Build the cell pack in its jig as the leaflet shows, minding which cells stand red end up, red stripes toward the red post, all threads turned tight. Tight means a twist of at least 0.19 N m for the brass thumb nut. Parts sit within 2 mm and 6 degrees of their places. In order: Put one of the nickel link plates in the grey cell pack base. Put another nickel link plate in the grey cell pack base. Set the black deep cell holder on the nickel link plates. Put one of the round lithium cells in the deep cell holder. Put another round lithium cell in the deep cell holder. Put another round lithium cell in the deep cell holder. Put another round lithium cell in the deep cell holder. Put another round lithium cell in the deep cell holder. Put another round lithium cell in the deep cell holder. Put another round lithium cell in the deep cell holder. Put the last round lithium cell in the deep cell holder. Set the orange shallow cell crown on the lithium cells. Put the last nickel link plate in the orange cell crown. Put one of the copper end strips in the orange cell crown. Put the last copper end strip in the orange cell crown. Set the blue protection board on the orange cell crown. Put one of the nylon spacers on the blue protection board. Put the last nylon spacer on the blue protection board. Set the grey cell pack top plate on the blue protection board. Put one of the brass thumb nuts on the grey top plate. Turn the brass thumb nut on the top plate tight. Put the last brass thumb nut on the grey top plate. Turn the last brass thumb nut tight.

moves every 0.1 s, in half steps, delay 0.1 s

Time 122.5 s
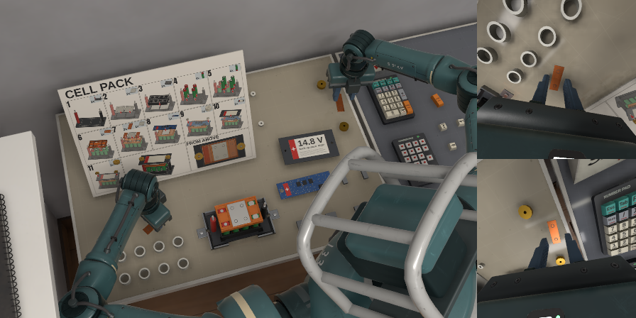C565 R574831452499600499600501509033e625748404 L454837367501600499428501569021e437762296

L500512500502480501500e500500503
L500506500502444501500
L498506499499418502500
L501506498497408500500
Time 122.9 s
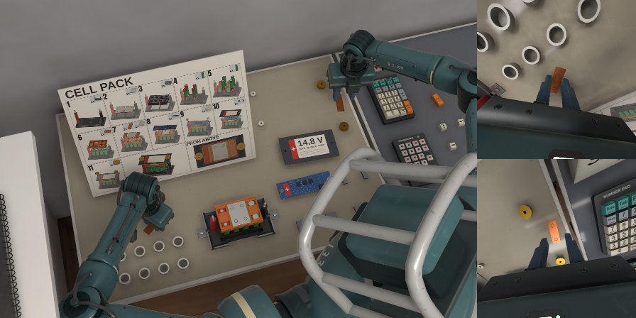C565 R574831452499600499600501509033e625748404 L454838367501600500409500541020e437763296

L496506499499428502500
L486506499501464506500
L470506499
L453506501
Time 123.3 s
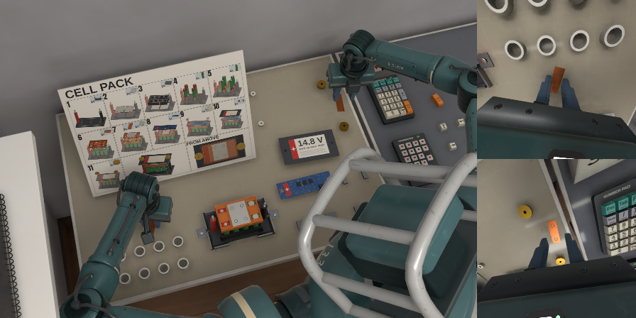C565 R574831452499600500600501509033e625748404 L451838367499600501400498509020e437764296

L435506504499500502500
L421506505
L412506506
L412506506e500490513
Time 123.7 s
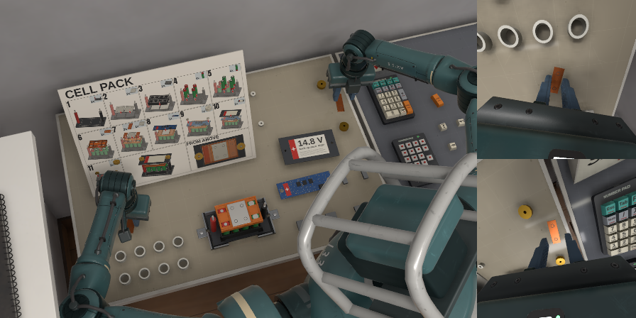C565 R574831452499600500600501509033e625748404 L435838368498600501400498509020e437763296

L412506506
L410506506
L417506504
L427506505
